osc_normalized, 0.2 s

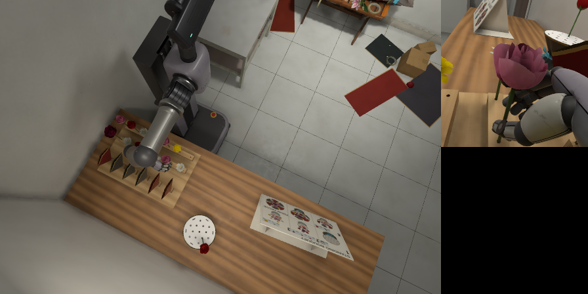R 88 -397 92, 40 47 -78, 86 -49 14, 17, tips 12 24 105, 18 55 106, 3 55 105, -11 55 103. Base. Camera 429 -490 1427, -10 21 -97, 90 44 1

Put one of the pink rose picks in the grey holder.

[0.000, 0.000, 0.000, 0.000, 0.000, 0.000, 0.79, 0.000, 0.010, 0.000, 0.000, -0.018, -0.002, 0.000, -0.015, -0.003, 0.000, -0.015, -0.003, 0.000, 0.000, 0.000]
